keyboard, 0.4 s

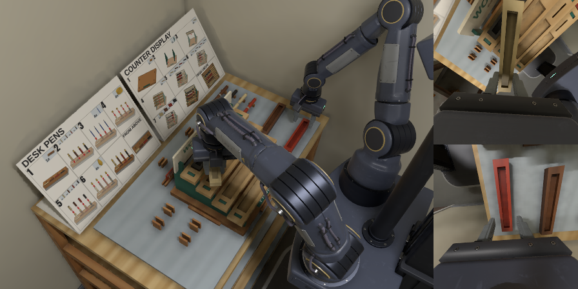R 316 1168 1011, 0 100 -1, -84 0 54, 47. L 0 959 659, -1 100 3, 100 0 8, 30. Base. Camera 2058, 0 79 61, 100 -1 0

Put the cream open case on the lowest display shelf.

R> f3 L> d61 f67 w13 i1 e17 x29
